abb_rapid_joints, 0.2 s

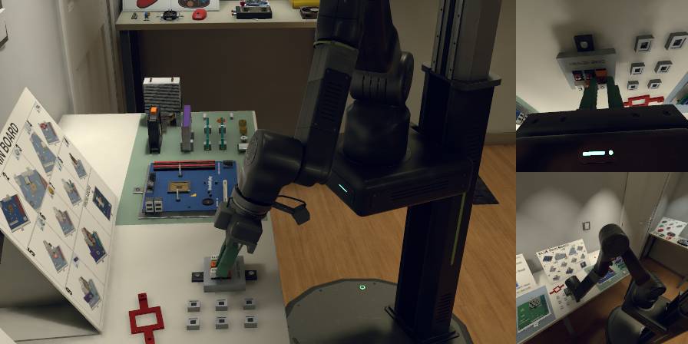R joints -42 49 97 -41 29 96, 528 264 40, 34 -12 -93, 33 95 0, 15. Torso joints 434. Base. Camera 829 1122 705, -35 -81 -47, -92 39 0
MoveAbsJ [-42.3,49.3,97.3,-40.6,29.2,96.4], vmax, fine, tool0;
g_MoveTo 14.6;
Set_torso [434.2];
Set_base [0.0,0.0,0.0];

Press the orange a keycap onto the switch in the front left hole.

MoveAbsJ [-42.1,50.2,97.3,-41.3,28.5,97.1], vmax, fine, tool0;
g_MoveTo 11.6;
Set_torso [433.3];
Set_base [0.0,-0.1,0.0];
